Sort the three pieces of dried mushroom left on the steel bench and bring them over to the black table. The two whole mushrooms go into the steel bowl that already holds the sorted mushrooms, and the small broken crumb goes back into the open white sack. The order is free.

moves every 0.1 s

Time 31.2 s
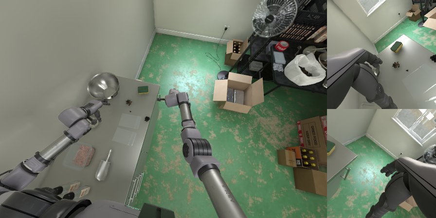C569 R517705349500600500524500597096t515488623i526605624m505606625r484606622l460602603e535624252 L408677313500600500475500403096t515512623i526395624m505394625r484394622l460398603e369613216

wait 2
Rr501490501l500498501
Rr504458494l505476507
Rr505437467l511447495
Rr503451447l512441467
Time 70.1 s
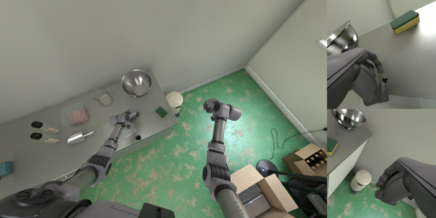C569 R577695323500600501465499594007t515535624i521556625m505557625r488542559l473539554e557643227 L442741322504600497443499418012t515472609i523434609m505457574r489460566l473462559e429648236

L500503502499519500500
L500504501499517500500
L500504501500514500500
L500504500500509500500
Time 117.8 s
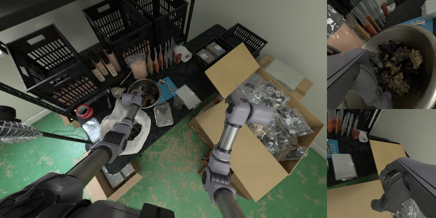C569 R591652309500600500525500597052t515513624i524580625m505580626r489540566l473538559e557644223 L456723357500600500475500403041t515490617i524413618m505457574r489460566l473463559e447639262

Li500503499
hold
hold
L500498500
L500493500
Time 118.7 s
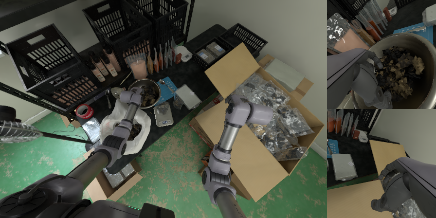C569 R591652309500600500525500597052t515513624i524580625m505580626r489540566l473538559e557644223 L456712357500600500476500403039t515490617i524416618m505457574r489460566l473463559e446642256

L499450500
L500451501
L501455500
L501466500
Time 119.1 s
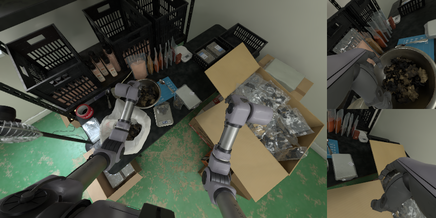C569 R591652309500600500525500597052t515513624i524580625m505580626r489540566l473538559e557644223 L456691357500600500476500403039t515490617i524416618m505457574r489460566l473463559e444644253

L500479500
L500490500
hold
hold
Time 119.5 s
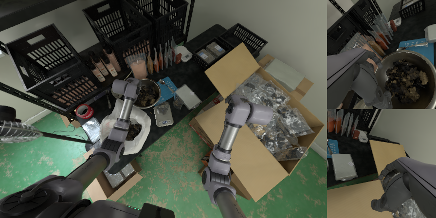C569 R591652309500600500525500597052t515513624i524580625m505580626r489540566l473538559e557644223 L456686357500600500476500403039t515490617i524416618m505457574r489460566l473463559e444643254

hold
hold
hold
hold
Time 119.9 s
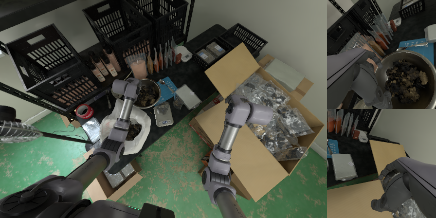C569 R591652309500600500525500597052t515513624i524580625m505580626r489540566l473538559e557644223 L456686357500600500475500403039t515490617i524416618m505457574r489460566l473463559e444643254

hold
hold
hold
hold
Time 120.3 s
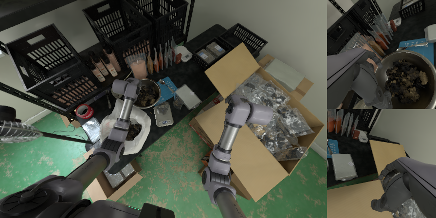C569 R591652309500600500525500597052t515513624i524580625m505580626r489540566l473538559e557644223 L456686357500600500475500403039t515490617i524416618m505457574r489460566l473463559e444643254

done
